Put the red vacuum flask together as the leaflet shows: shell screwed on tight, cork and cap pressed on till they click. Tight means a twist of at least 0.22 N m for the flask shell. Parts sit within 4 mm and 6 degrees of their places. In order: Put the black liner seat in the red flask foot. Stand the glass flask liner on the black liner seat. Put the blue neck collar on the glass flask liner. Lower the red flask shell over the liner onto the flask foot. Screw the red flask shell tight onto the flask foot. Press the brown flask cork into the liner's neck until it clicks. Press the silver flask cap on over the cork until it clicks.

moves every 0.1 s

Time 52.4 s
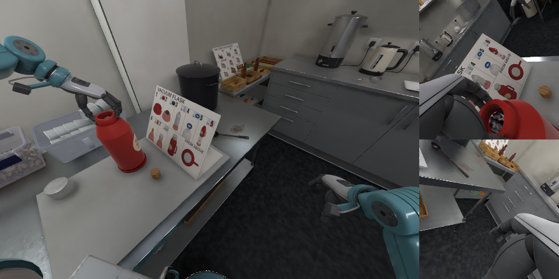C543 R582614302500600500525500597096t515488623i521606624m504606625e592606221 L401573360500600501403500477060t516490624i522415625m504415625e377522287 E514543

L500502501499550500500
L501502502499544500500
L501502501499529500500
L501502500499512500500
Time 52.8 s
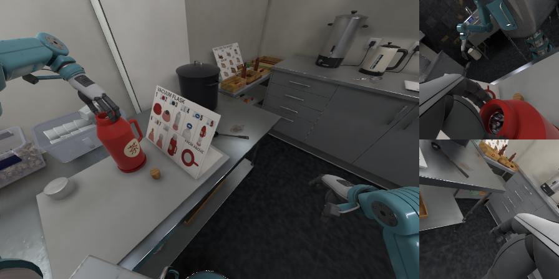C543 R582614302500600500525500597096t515488623i521606624m504606625e592606221 L401573360501600501407501537060t516490624i522416625m504415625e394525305 E514543

hold
hold
L500500501500500501500t501464492i498526496m501514498
Lt500483498i499512499m501506499
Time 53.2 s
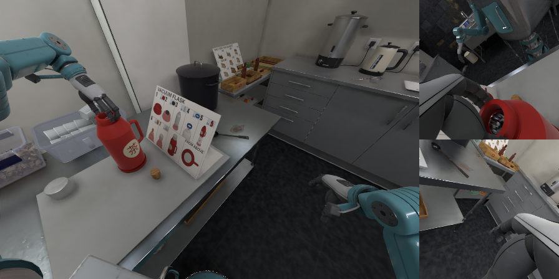C543 R582614302500600500525500597096t515488623i521606624m504606625e592606221 L401573360501600501408500539060t516490624i522416625m504415625e395525306 E514543

L499499500t500501500i501500500m500499500
L499499500499497500500i501499500
L499499500500482500500t500501500i500498500m500498500
L499499500500464500500t500501500i499498500m500498500
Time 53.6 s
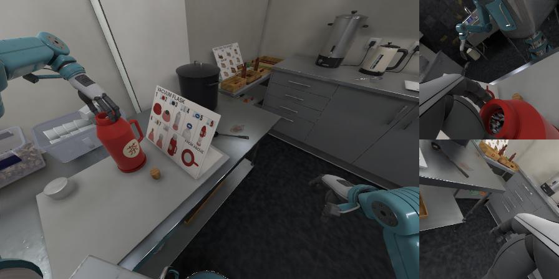C543 R582614302500600500525500597096t515488623i521606624m504606625e592606220 L401573360500600500404500529065t516493624i522413625m504413625e391524303 E514543

L499499498500452500500t500503500i499497500m500496500
L500500499500447500500t500507500i499493500m500493500
L502500499500447499500t499505500i499494500m500493500
L502500499500450499500t499502500i499495500m500496500
